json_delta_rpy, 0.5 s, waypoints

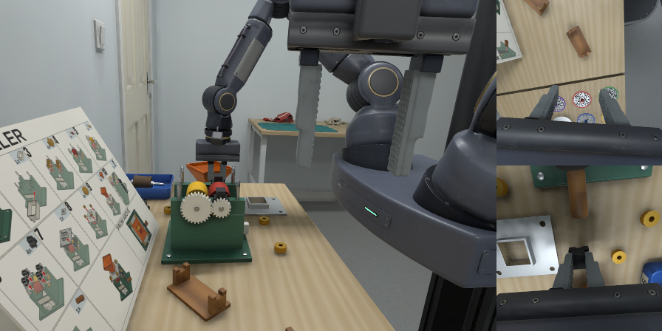R 436 -254 59, 0 0 -100, 100 -1 0, 17. L 374 330 293, 0 0 -100, -96 27 0, 60. Base. Camera 490 553 345, -16 -95 -27, -99 15 6

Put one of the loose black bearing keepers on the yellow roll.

{"right": {"position": {"x": 23.5, "y": 64.9, "z": 112.2}, "rotation": {"roll": 0.1, "pitch": 0.2, "yaw": 0.0}, "grip": 0.00}, "left": {"position": {"x": 0.1, "y": 0.2, "z": -0.1}}}
